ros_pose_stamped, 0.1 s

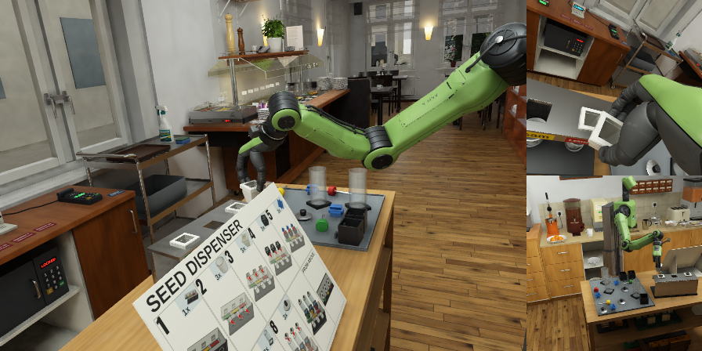R 528 -515 212, 6 -4 -100, 17 -98 5, 43, tips 15 17 124, 23 75 126, 7 75 125, -10 43 56. Base. Camera 893 310 519, -41 -86 -30, -89 46 -8
pose: {position: {x: 0.5279, y: -0.5151, z: 0.2117}, orientation: {x: 0.996, y: 0.087, z: 0.029, w: 0.023}}
gripper: {position: 0.0429}
thumb: {thumb_x: 0.0150, thumb_y: 0.0167, thumb_z: 0.1242}
index: {index_x: 0.0233, index_y: 0.0746, index_z: 0.1256}
middle: {middle_x: 0.0066, middle_y: 0.0746, middle_z: 0.1253}
ring: {ring_x: -0.0100, ring_y: 0.0425, ring_z: 0.0559}
base: {forward: 0.0000, left: 0.0000, turn_left: 0.000}

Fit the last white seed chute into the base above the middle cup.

pose: {position: {x: 0.5277, y: -0.5158, z: 0.2122}, orientation: {x: 0.996, y: 0.087, z: 0.029, w: 0.023}}
gripper: {position: 0.0280}
thumb: {thumb_x: 0.0160, thumb_y: 0.0347, thumb_z: 0.1212}
index: {index_x: 0.0224, index_y: 0.0654, index_z: 0.1242}
middle: {middle_x: 0.0063, middle_y: 0.0654, middle_z: 0.1230}
ring: {ring_x: -0.0100, ring_y: 0.0426, ring_z: 0.0558}
base: {forward: 0.0000, left: 0.0000, turn_left: 0.032}
